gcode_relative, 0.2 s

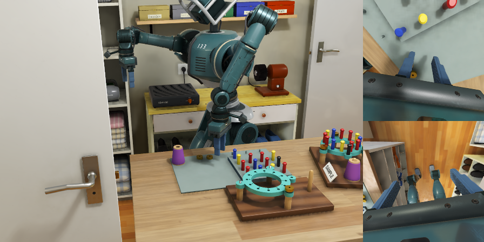R 437 -73 240, 0 0 -100, 0 -100 0, 110. L 240 447 72, 0 1 -100, 79 61 0, 38. Base. Camera 859 1546 673, -36 -86 -36, -92 40 -3

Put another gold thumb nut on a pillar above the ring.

T2 G91 G1 X3.2 Y-38.0 Z-9.2 A-0.1 B0.1 C1.2 S37.5
